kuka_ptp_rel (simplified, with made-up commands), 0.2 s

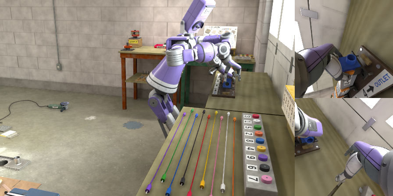R joints 116 91 -84 131 88 -60 13, 404 -281 1061, 0 0 -100, 88 48 0, 54, tips 15 -1 124, 15 95 125, 6 43 74, -10 40 66. L joints 124 -16 -108 100 74 -115 95, 371 -65 999, 0 67 -74, -100 4 4, 40, tips 15 -10 124, 14 -85 125, 6 -45 63, -10 -43 56. Torso joints 452. Base. Camera 400 -2085 1499, -28 91 -31, 96 29 0

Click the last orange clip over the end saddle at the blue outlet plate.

R: PTP_REL {A1 0.20, A2 -0.01, A3 0.22, A4 0.07, A5 0.14, A6 -0.23, A7 0.08}
R: GRIP(54.3)
L: PTP_REL {A1 -1.01, A2 0.33, A3 0.30, A4 0.15, A5 -1.04, A6 -0.81, A7 -0.05}
L: GRIP(25.2)
L: SET_thumb({thumb_x -1.0, thumb_y 0.1, thumb_z -0.9})
SET_torso({t1 -1.1})
